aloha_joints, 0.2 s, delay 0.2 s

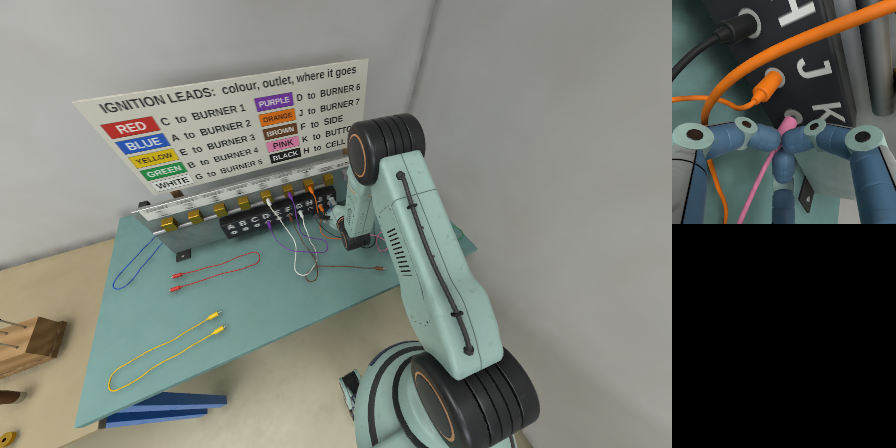R joints 3 49 120 1 -61 51, 607 -39 887, 91 -6 -41, 21 -79 57, 5, tips 0 -12 133, 6 3 133, -11 6 133. Torso joints 301. Base. Camera 39 181 1547, 57 -24 -78, -38 -92 0
[0.056, 0.858, 2.090, 0.010, -1.056, 0.898, 0.03, 0.000, -0.012, 0.133, 0.006, 0.003, 0.133, -0.011, 0.006, 0.133, 0.301, 0.000, 0.000, 0.000]

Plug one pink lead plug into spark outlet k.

[0.054, 0.866, 2.050, 0.013, -1.026, 0.896, 0.00, 0.000, -0.006, 0.130, 0.002, 0.001, 0.129, -0.003, 0.002, 0.129, 0.301, 0.000, 0.000, 0.000]
